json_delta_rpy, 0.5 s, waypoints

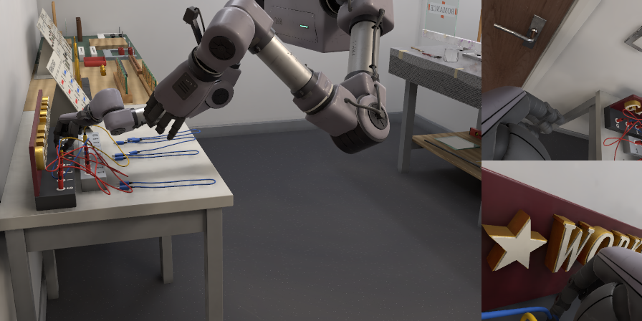R 581 -502 64, 36 -13 -92, 42 -86 29, 0, tips 14 35 124, 21 57 125, 5 43 67, -11 40 59, -27 37 54. L 498 250 369, -33 -83 -46, -84 2 55, 96, tips 15 12 123, 26 -105 124, 5 -106 125, -16 -106 122, -40 -102 103. Base. Camera 905 1316 648, -43 -84 -34, -89 46 0

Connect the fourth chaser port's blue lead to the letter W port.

{"right": {"position": {"x": -3.1, "y": -11.1, "z": 10.3}, "rotation": {"roll": 22.6, "pitch": -5.6, "yaw": 3.4}, "thumb": {"thumb_x": 1.7, "thumb_y": 9.2, "thumb_z": -2.4}, "index": {"index_x": -1.0, "index_y": -8.3, "index_z": -3.1}, "middle": {"middle_x": 0.0, "middle_y": 0.5, "middle_z": -3.5}, "ring": {"ring_x": -0.1, "ring_y": 2.0, "ring_z": -2.6}, "little": {"little_x": -0.1, "little_y": 1.2, "little_z": -2.3}}, "left": {"position": {"x": -0.1, "y": -0.2, "z": -0.3}, "middle": {"middle_x": 0.0, "middle_y": 0.1, "middle_z": 0.0}}, "base": {"forward": -0.2, "left": -0.5, "turn_left": 0.0}}
